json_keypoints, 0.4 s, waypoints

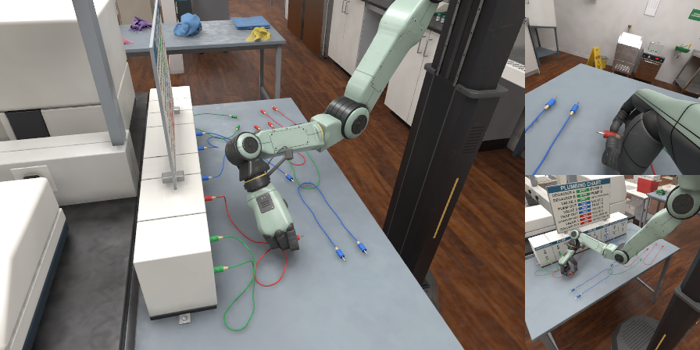R 498 350 25, -37 0 -93, 1 100 -1, 0, tips 22 41 129, 25 67 131, 8 53 78, -13 49 70. Base. Camera 685 953 680, -15 -80 -58, -98 18 0
{"arm": {"points": [542.8, 350.6, 136.7, 497.6, 340.0, 25.5, 497.9, 360.1, 25.3], "thumb": [22.1, 40.6, 128.9], "index": [24.9, 66.7, 130.9], "middle": [8.3, 52.9, 78.0], "ring": [-13.4, 49.5, 69.8]}, "base": [0.0, 0.0, 0.000]}

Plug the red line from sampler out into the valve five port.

{"arm": {"points": [567.8, 305.7, 160.1, 511.1, 296.5, 54.2, 518.5, 314.6, 50.5], "thumb": [23.1, 47.6, 125.9], "index": [26.0, 59.1, 126.7], "middle": [8.3, 53.3, 76.7], "ring": [-13.4, 51.4, 67.5]}}
